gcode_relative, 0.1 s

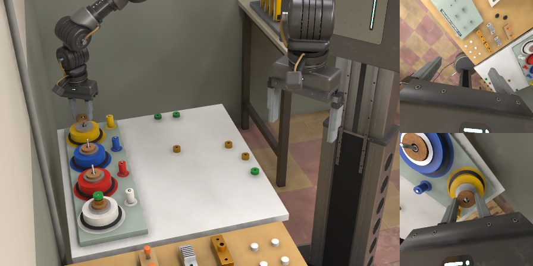R 413 -704 102, 0 0 -100, 35 -94 0, 38. L 603 142 468, 0 0 -100, 0 -100 0, 110. Base. Camera 1431 542 1041, -66 -51 -54, -60 80 -3

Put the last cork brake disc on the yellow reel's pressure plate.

T1 G91 G1 X-0.7 Y0.0 Z-7.3 A0.0 B0.0 C0.0 S32.4
